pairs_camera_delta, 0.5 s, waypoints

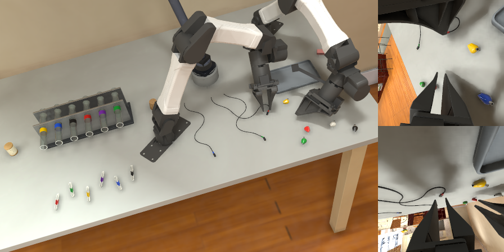R 259 -62 1431, 21 97 13, 98 -20 -6, 20. L 358 -47 1383, -42 77 48, 58 -18 79, 15. Camera 1126, -17 -62 -77

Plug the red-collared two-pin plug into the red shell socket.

R: position x=+3 y=+8 z=+5 rotation rx=-0.3 ry=-0.1 rz=+0.7 | L: position x=+0 y=+0 z=+0 rotation rx=+0.0 ry=+0.0 rz=-0.1
